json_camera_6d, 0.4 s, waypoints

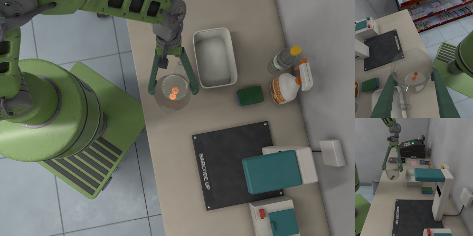R -13 -101 953, 5 51 86, -100 0 5, 122. Camera 1123, 0 -9 -100
{"arm": {"position": [-0.013, -0.101, 0.953], "rotation": [-0.027, 0.858, -0.513, -0.999, 0.001, 0.053], "gripper": 0.122}}

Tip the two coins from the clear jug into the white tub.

{"arm": {"position": [0.036, -0.164, 0.939], "rotation": [-0.073, 0.970, -0.232, -0.994, -0.052, 0.098], "gripper": 0.113}}
